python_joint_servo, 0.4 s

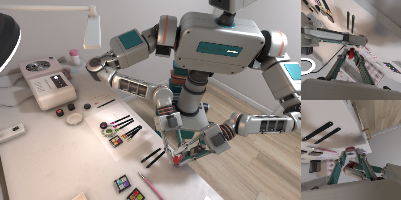R joints 67 56 -74 130 43 -69 77, 606 -175 59, 71 34 -62, -43 90 0, 39. L joints 76 17 -81 96 -145 36 -130, 626 -172 103, 39 -82 -42, 64 57 -52, 28. Torso joints 190. Camera 923 -325 633, -75 3 -66, -7 99 11
right.servo_j([1.161, 0.970, -1.293, 2.272, 0.755, -1.196, 1.337])
right.gripper.move(0.039)
left.servo_j([1.334, 0.292, -1.408, 1.681, -2.537, 0.624, -2.270])
left.gripper.move(0.028)
torso.move(0.190)

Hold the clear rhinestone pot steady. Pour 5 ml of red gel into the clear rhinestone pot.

right.gripper.move(0.033)
left.gripper.move(0.022)
